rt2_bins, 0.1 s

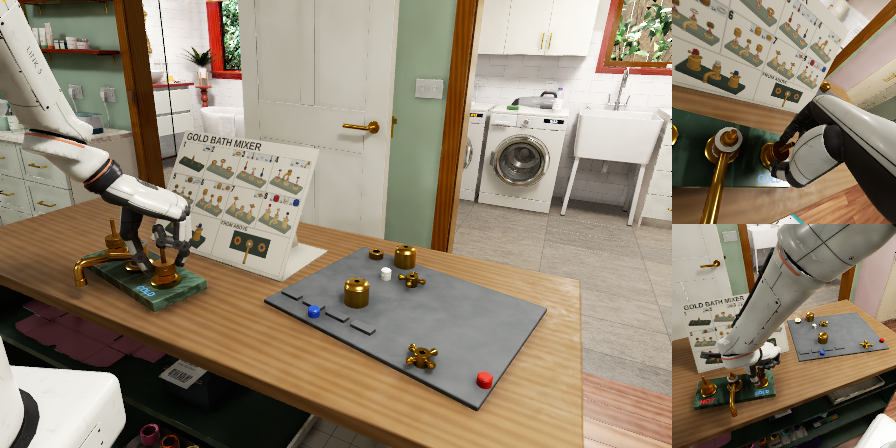R 567 24 73, 1 0 -100, 57 -82 0, 24, tips 22 35 177, 22 96 179, 9 63 99, -14 59 89, -31 58 80. Base. Camera -191 -369 464, 93 6 -36, 8 -100 2

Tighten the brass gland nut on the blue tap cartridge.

0 128 128 128 128 128 128 214 120 130 128 134 126 128 128 128 128 128 128 128 128 128 128 128 128 128
